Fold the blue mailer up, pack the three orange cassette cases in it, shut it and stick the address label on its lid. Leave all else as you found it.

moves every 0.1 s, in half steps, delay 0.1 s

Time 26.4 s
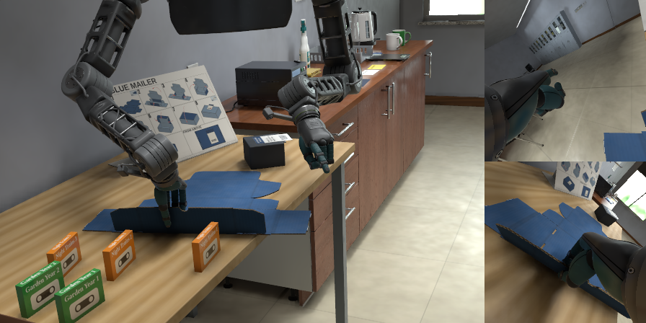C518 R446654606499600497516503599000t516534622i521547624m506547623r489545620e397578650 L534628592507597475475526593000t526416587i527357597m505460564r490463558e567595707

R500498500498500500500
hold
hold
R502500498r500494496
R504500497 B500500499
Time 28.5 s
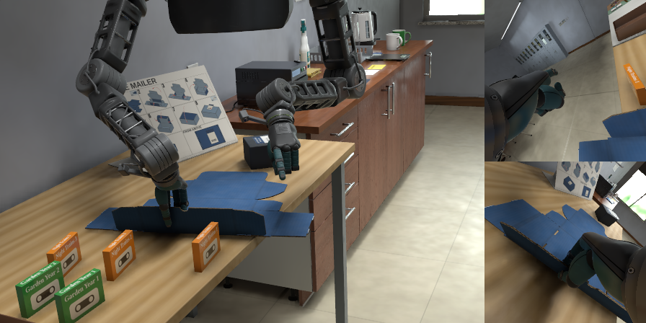C518 R446654606499600497515503599000t516533622i521547624m504546623r488543619e407577655 L512628586502597474493526596000t526416587i527357597m505460564r490463558e566595692

R528500487500492500500 B500500479
R526500487500492498500 B500500480
R526500487498494498500 B500500481
R523500490498494500500m501497499r503491494 B500500483
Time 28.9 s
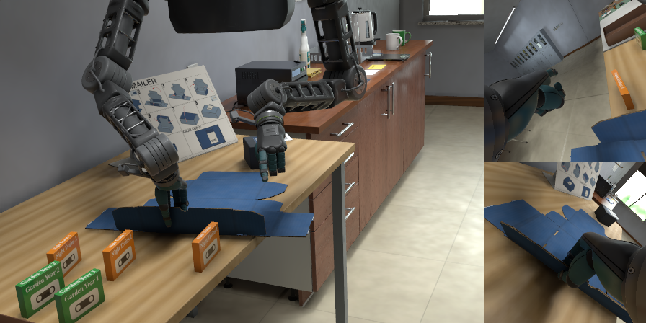C518 R446653606499600497515503599000t516533622i521547624m504546623r488543619e409576656 L506628585501597474498526597000t526416587i527357597m505460564r490463558e566595689

R521500490 B500500485
R517500491500496500500 B500500488
R513500494500496500500 B500500490
R511500496 B500500492
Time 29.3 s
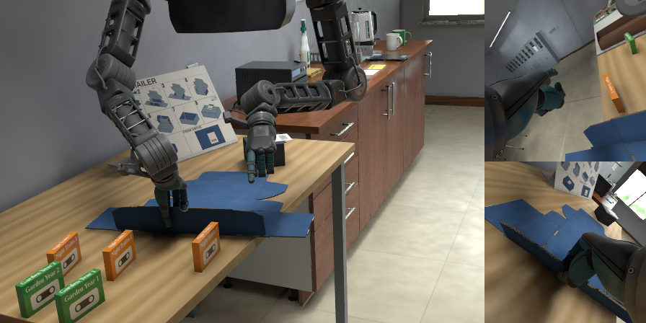C518 R446653606499600497516503599000t516533622i521546624m504546624r488543619e412574657 L500628584499597474503526597000t526416587i527357597m505460564r490463558e565595685

R508500497498498500500 B500500495
hold
hold
R500500500500500500500
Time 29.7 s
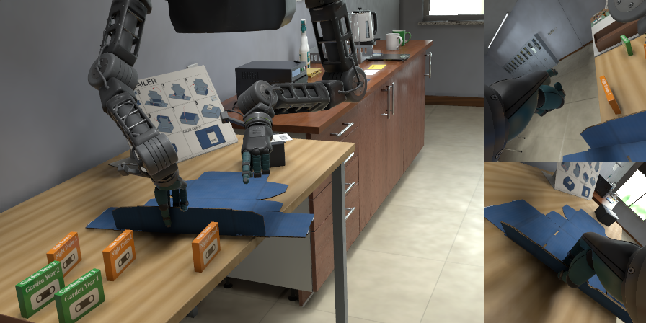C518 R446653606499600497516503599000t516533622i521547624m504546624r488542619e413574657 L498628584499597474504526596000t526416587i527357597m505460564r490463558e565595684

R500502500t500529487r503490493 L500496500
Re508490499 L500490500e500490500
Re514478498 L500480500e500478500
Re518470497 L500472500e500470500
